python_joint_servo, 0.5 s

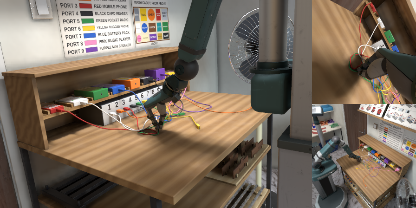R joints -89 50 107 -18 -18, 64 586 805, 19 10 -98, -24 97 5, 0, tips 15 40 125, 23 47 125, 7 49 126. Torso joints 645. Base. Camera -647 7 1117, 75 61 -25, 61 -79 -8
arm.servo_j([-1.558, 0.876, 1.860, -0.320, -0.316])
arm.gripper.move(0.000)
arm.move_thumb(0.015, 0.040, 0.125)
arm.move_index(0.023, 0.047, 0.125)
arm.move_middle(0.007, 0.049, 0.126)
torso.move(0.645)
base.move(0.000, 0.000, 0.000)

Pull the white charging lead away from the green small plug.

arm.servo_j([-1.576, 0.861, 1.889, -0.332, -0.319])
arm.move_thumb(0.016, 0.048, 0.122)
arm.move_index(0.023, 0.046, 0.124)
arm.move_middle(0.005, 0.044, 0.124)
